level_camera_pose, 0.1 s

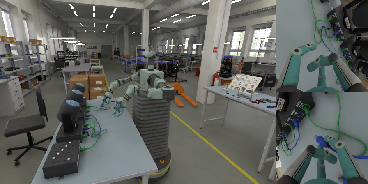R -374 579 1436, -45 77 -46, 54 64 55, 26, tips 0 29 102, 16 5 152, -17 5 152. L -184 486 1017, -62 76 -18, -73 -64 -21, 36, tips 0 -28 102, 22 -12 147, -21 -13 147. Base. Camera 1505, 0 29 96, 100 -1 0
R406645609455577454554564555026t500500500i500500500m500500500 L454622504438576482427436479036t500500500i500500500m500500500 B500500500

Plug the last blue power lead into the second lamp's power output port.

R400645595443576469567565536011t500500499i482497493m518498494 L454621504438576482427435479036t500499500m500499500
